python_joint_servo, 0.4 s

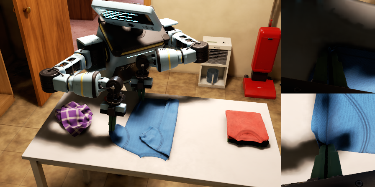R joints 131 61 -94 115 77 -95 94, 515 -344 870, 21 -23 -95, 66 75 -4, 2. L joints 130 1 -94 117 84 -82 77, 335 -83 835, 14 -11 -98, 64 77 1, 5. Torso joints 302. Base. Camera 1541 -760 1813, -72 40 -56, 49 87 -1
right.servo_j([2.294, 1.058, -1.635, 2.008, 1.342, -1.659, 1.643])
right.gripper.move(0.002)
left.servo_j([2.272, 0.018, -1.638, 2.048, 1.464, -1.424, 1.344])
left.gripper.move(0.005)
torso.move(0.302)
base.move(0.000, 0.000, 0.000)

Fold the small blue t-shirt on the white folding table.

right.servo_j([2.305, 1.039, -1.627, 1.987, 1.362, -1.681, 1.635])
right.gripper.move(0.005)
left.servo_j([2.267, 0.035, -1.634, 2.051, 1.471, -1.420, 1.331])
left.gripper.move(0.006)
